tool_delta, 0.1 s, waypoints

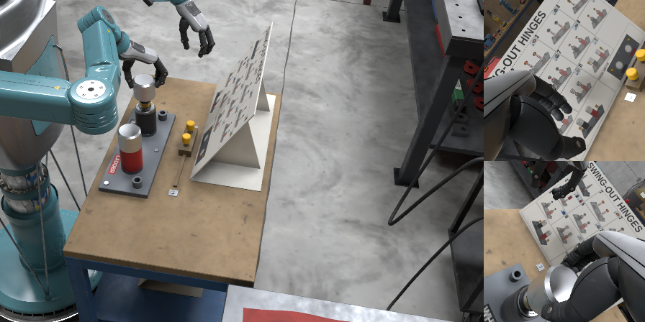R -189 934 1212, 0 100 0, 96 0 28, 50, tips 14 14 124, 21 79 125, 4 79 125. L -64 929 1375, 0 100 1, -84 0 54, 38, tips 15 -21 125, 21 -73 126, 4 -73 125. Base. Camera 1123, 6 71 71, 100 -8 0

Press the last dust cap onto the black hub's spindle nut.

R500500517500499500485t503537490i499475494m500486496 L500500500500500500501t500500500i500500500m500500500 B500500500
